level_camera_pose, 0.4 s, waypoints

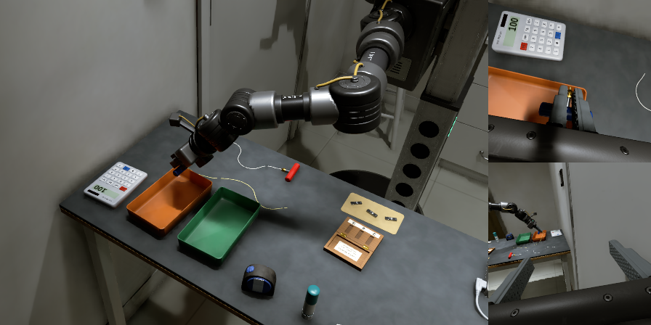R 212 593 1677, -67 7 -74, -74 -13 66, 110. L -125 820 897, -52 78 34, 55 0 83, 8. Camera 909, 4 67 74, 100 -6 0
R553648669433507426426487566110 L469705474448578534555500583008

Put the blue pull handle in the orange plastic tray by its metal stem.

L466718469445578530547500588000
